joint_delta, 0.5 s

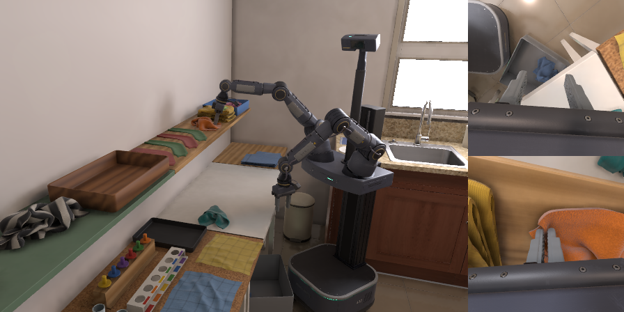R joints -1 43 -49 41 15 80 -2, 606 -476 1188, 22 -13 -97, 51 86 0, 5. L joints -8 60 3 83 -32 45 -56, 534 96 872, -1 0 -100, 100 0 -1, 55. Torso joints 592. Base. Camera 1532 1277 1670, -49 -81 -33, -86 51 1

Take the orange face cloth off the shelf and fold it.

R497496499485495520504495 B500500500
